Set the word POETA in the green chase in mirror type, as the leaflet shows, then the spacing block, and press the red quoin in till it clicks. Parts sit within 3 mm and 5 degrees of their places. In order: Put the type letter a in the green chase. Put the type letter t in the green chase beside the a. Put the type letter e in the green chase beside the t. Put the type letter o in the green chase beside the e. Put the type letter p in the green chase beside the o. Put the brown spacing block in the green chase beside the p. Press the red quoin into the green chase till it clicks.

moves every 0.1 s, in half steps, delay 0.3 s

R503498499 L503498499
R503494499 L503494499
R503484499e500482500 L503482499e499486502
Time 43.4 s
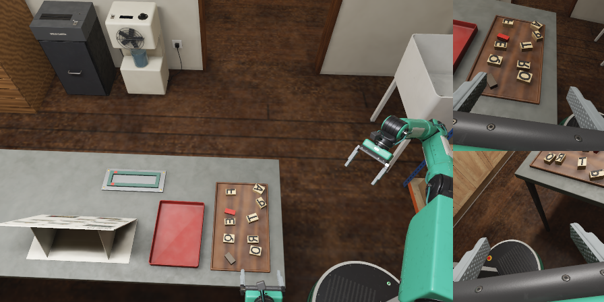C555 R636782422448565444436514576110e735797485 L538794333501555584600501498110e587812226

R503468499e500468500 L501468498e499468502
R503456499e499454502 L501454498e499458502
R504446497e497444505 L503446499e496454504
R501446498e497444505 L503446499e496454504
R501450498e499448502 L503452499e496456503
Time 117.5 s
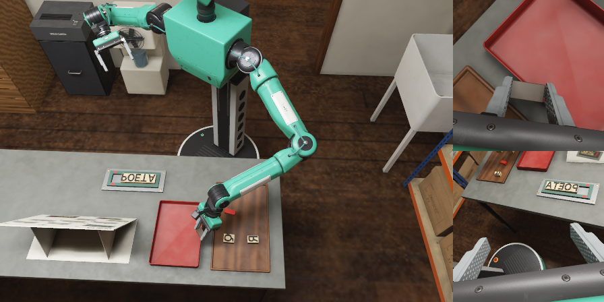C555 R391753540542565437412514456110e352768651 L476828383464587466453514587044e577768443

L400492573496512494500
L400496575500514496500
L397500576504518497500
L397504576508518502500e411518493
L399508577511518505500e414516497
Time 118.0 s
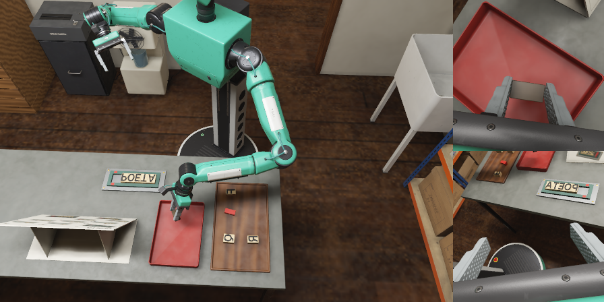C555 R391753540542565437412514456110e352768651 L449826403468588464464524590044e556776439

L396510577513520506500
L396512577514520507500
L398512578515520510500
L398512578514520512500
L399512577514520512500
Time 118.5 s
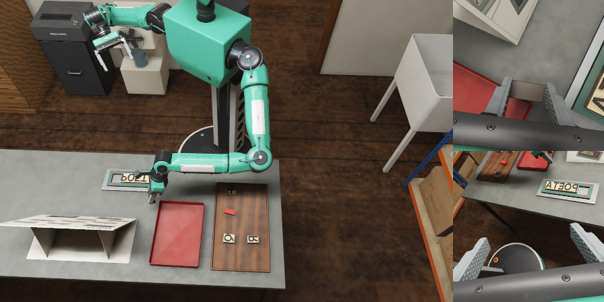C555 R391753540542565437412514456110e352768651 L421828423461589478480515597044e533781439

L401510576512520511500
L408508572509518509500
L417506563505514507500
L442510545502510505500
L466514528
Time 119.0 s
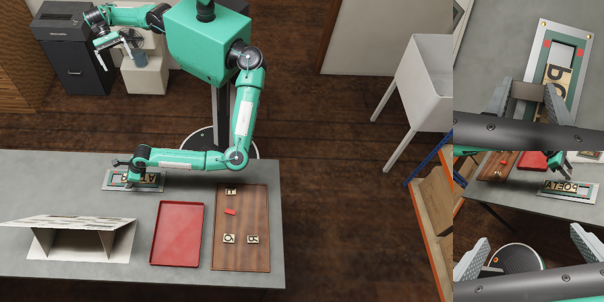C555 R390753540542565437412514456110e352768651 L393832443451587498497501600044e511786445

L487510512499502502500
hold
hold
hold
hold
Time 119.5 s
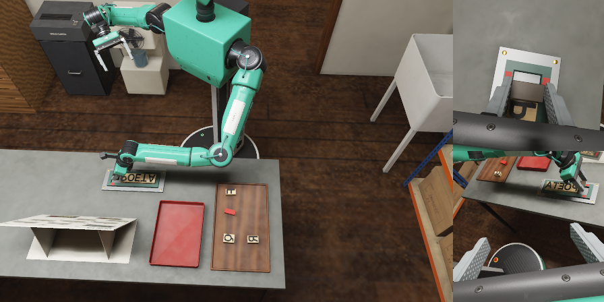C555 R391753540542565437412514455110e352768651 L381835452448586502504500600044e503788448

hold
hold
L504496500
hold
L503498499
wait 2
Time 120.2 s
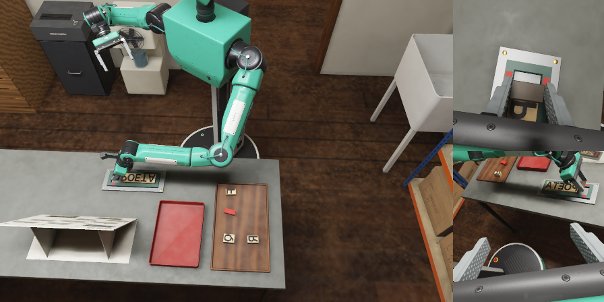C555 R391753540542565437412514456110e352768651 L381834451448586502504500600044e503788448

L504512500
L506526501
L506532501
L504526500
L504518500
L506514501
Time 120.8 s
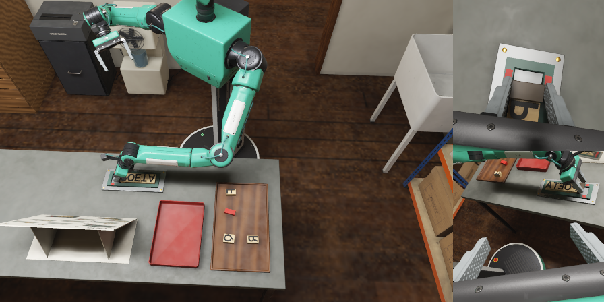C555 R391753540542565437412514456110e352768651 L382839451448586502504500600044e504789449

hold
L504504500
hold
L504504500499500497500
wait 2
L504504500500500500518
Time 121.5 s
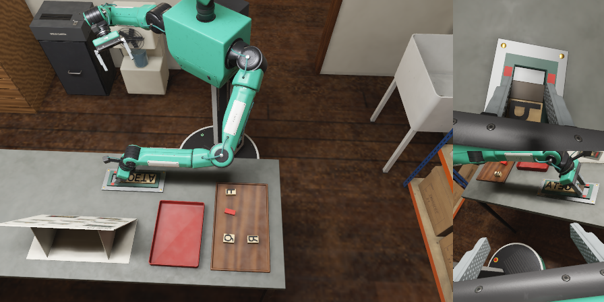C555 R391753540542565437412514455110e352768651 L382842451448585502504500600044e504791450

hold
hold
hold
L502496501
L502478501
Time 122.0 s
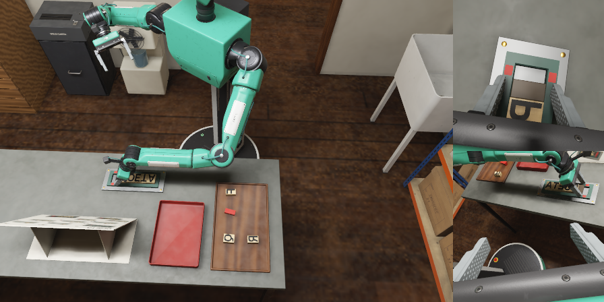C555 R391753540542565437412514455110e352768651 L383842451448586502504499600062e504791450

L510456498498498499500
L542446488500488496500
L578450474501478494500
L607464466502470492500
L621478460500464491500
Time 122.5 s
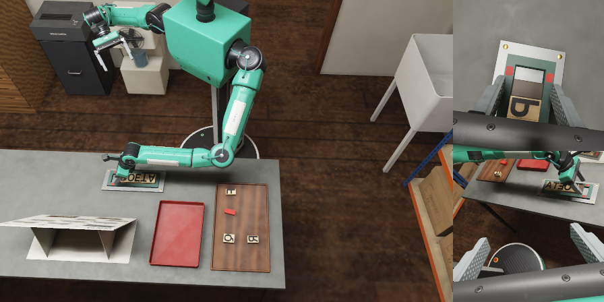C555 R390753540542565437412515455110e352768651 L386835450450586500500500600062e507788447

L625484460497462492500
L626482458495462493500
L626480458494462495500
L626482458493462496500
L627484457495460497500
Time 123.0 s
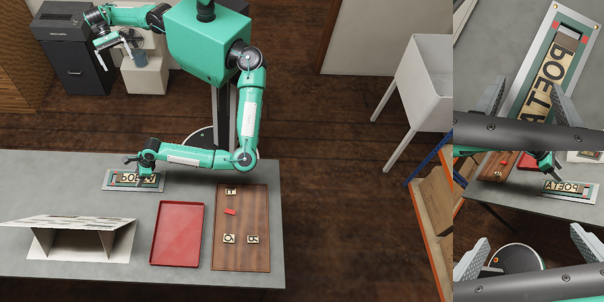C555 R391753540542565437412515455110e352768651 L416828440458589484469503595062e532786441

L629490458496460498500
L628494459497462501500
L627500461497464501500
L624504462499464502500
L624510462504464502500e600460524
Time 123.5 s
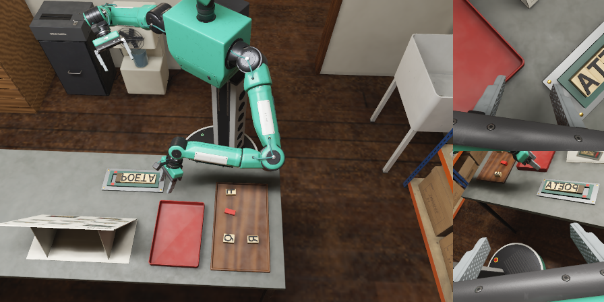C555 R391753540542565437412515455110e352768651 L449825429468589467438507578062e559782443

L624514462505466503500
L624514462503466504500
L624514464502464505500
L624512464502464505500
L616508465500468504500
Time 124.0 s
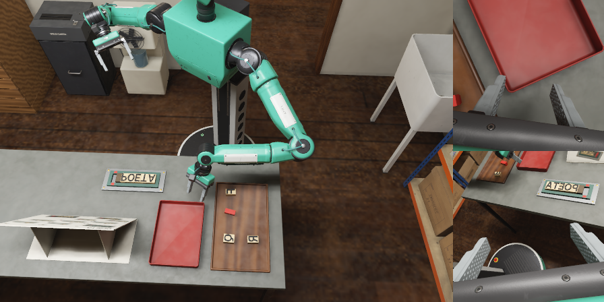C555 R391753540542565437412515455110e352768651 L482828418478589460416504555062e586772450

L603504469498472504500
L579500477496478503500
L552498486496484503500
L526498493
hold
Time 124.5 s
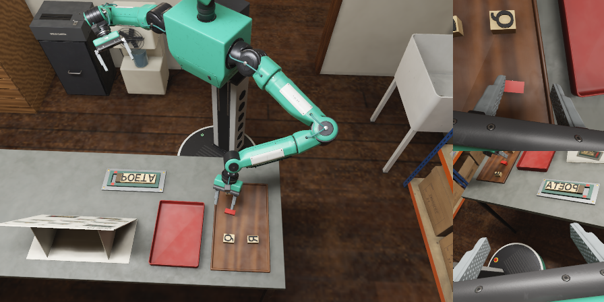C555 R391753540542565437412514455110e352768651 L510830410486588454404500529062e604757459

hold
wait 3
L498498504
hold
hold
hold
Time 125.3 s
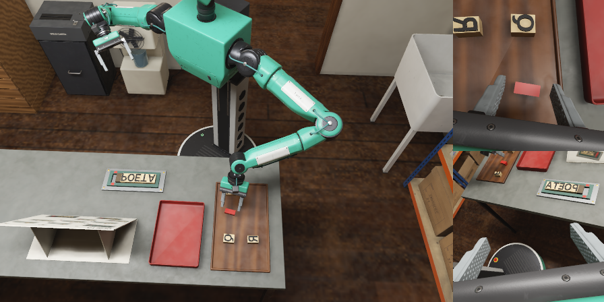C555 R391753540542565437412514455110e352768651 L513830409487587453404500526062e605755460

L499516502
L499534502
L500546500
L500546500
L501542503
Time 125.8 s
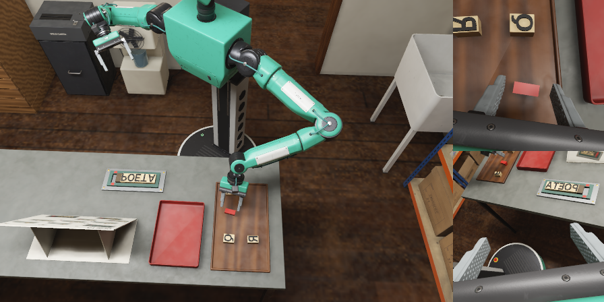C555 R391753540542565437412514456110e352768651 L512832409487587453404500526062e605757460

L501530503
L501514503
hold
L499498502
hold
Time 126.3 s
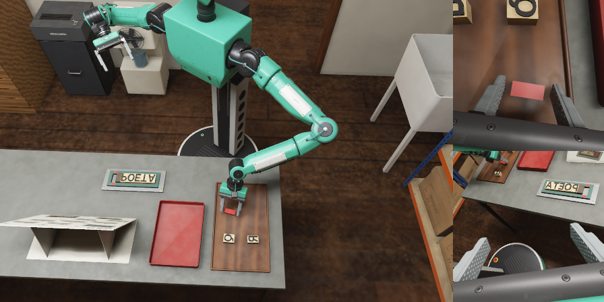C555 R391753540542565437412514456110e352768651 L512843409487587453404500526062e603762460

L502498501500500500467
L502498501
hold
hold
L502494501
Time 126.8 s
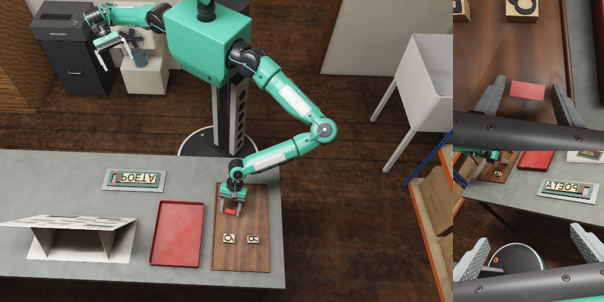C555 R391753540542565437412514456110e352768651 L512843409487587453404500526050e603762460

L501478503
L494458504500502500500
L467448512501510498500e489490486
L435448523502518496500e470514476
L404462530503526495500
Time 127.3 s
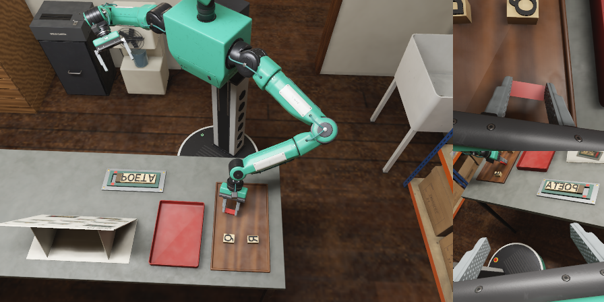C555 R391753540542565437412514456110e352768651 L512840409487587453404500526044e603760460

L388478535503532495500
L383486537500532496500
L382484539497532496500
L383482537497532496500
L383482537496532498500e404538467
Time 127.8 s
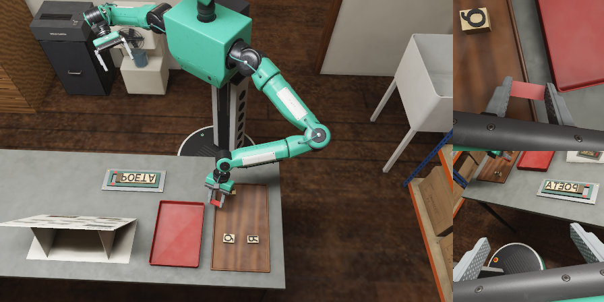C555 R391753540542565437412514456110e352768651 L490831415481589458411503546044e590770452

L384484538496532498500
L383486537496534498500
L382490539499534497500
L382494539501534498500
L384500538503534499500
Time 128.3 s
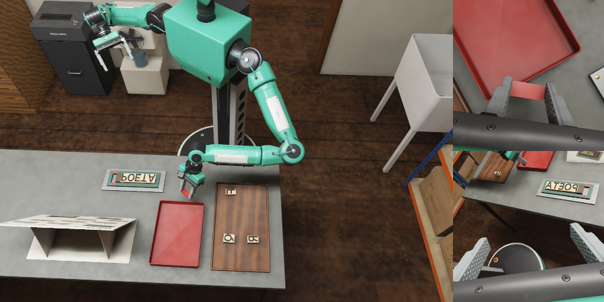C555 R391753540542565437412514456110e352768651 L459827425472589463429507570044e564781444

L384504540504534500500
L385508541504534500500
L385510541505534503500e399502501
L386514539507534504500
L386512539506536505500
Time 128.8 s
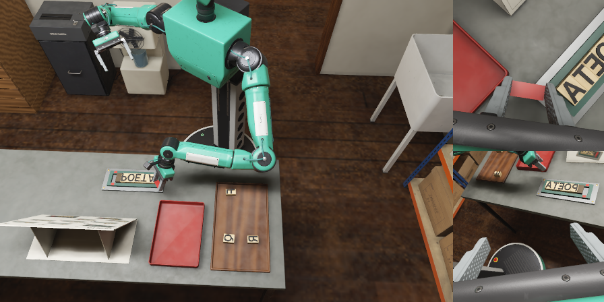C555 R391753540542565437412514456110e352768651 L426827435464590475455506589044e536786441

L385512541506536505500
L386510539504534506500
L397508535501530507500
L410508531500526509500
L438512520501518507500
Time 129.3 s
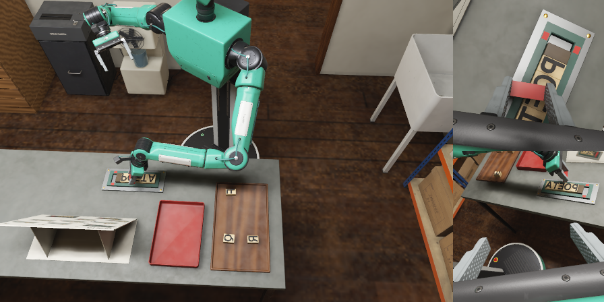C555 R390753540542565437412514456110e352768651 L395831446456590494486500599044e510786445

L463512511500512504500
L487508504
hold
hold
hold
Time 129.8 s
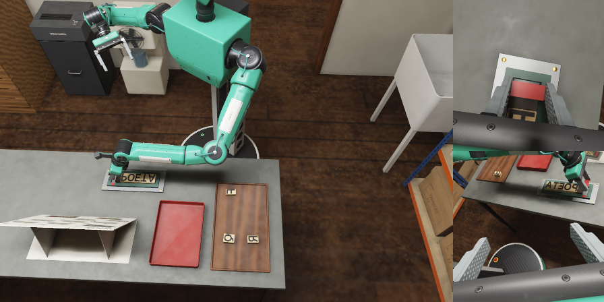C555 R390753540542565437412514455110e352768651 L376835452452588502504500600044e497786450

hold
hold
L503498499
L505498498
hold
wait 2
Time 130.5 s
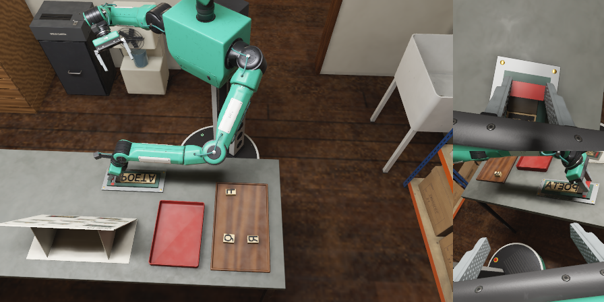C555 R390753540542565437412515456110e352768651 L376835452452587502504500600044e497786450

L502508501
L502520501
L502524501
L503520499
L504516500
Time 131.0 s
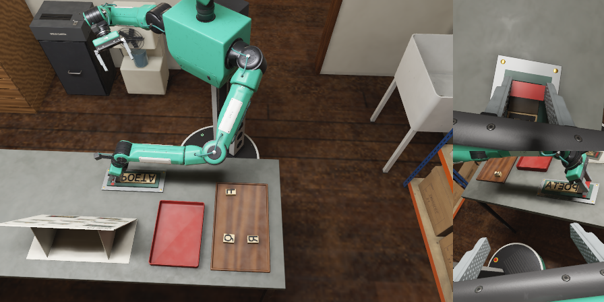C555 R390753540542565437412514455110e352768651 L377837452452587502504500600044e497787450

L504514502
hold
hold
L503500499
hold
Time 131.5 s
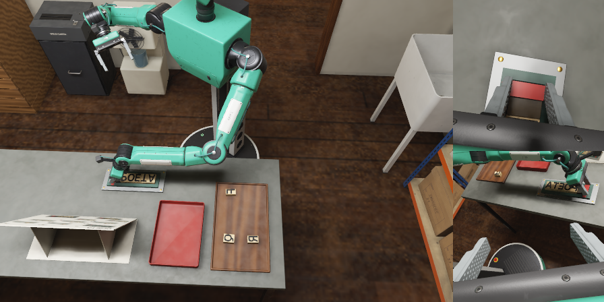C555 R391753540542565437412514455110e352768651 L377841452451587502504500600044e497788452

hold
L503506499
L503510499
L503516499
L503520499
L503522499
L503520499
hold
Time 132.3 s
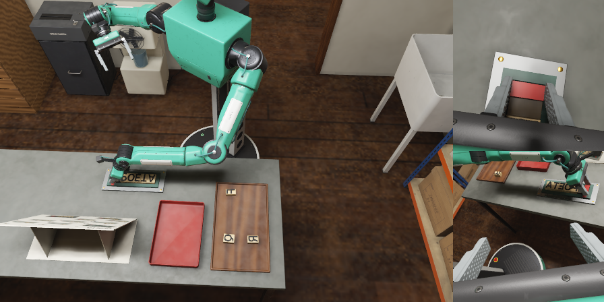C555 R391753541542565437412514455110e352768651 L377842452451587502504500600044e497789452

hold
L503514499
L503506499
L503500499
L503494499
hold
L503494499498500499500
